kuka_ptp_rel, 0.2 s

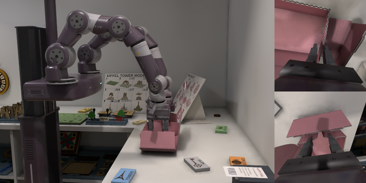R joints -5 33 54 68 24 26 -106, 452 -113 842, 1 18 -98, -100 2 0, 53. L joints -9 48 36 75 0 21 8, 468 124 811, 1 0 -100, 3 100 0, 24. Torso joints 759. Base. Camera 552 -1348 1208, -15 98 -15, 99 15 -2

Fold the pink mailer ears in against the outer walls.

R: PTP_REL {A1 0.00, A2 -0.14, A3 0.10, A4 0.09, A5 0.07, A6 -0.08, A7 -0.08}
R: GRIP(54.4)
L: PTP_REL {A1 -0.02, A2 -0.11, A3 0.05, A4 0.12, A5 -0.02, A6 -0.10, A7 0.04}
L: GRIP(25.6)
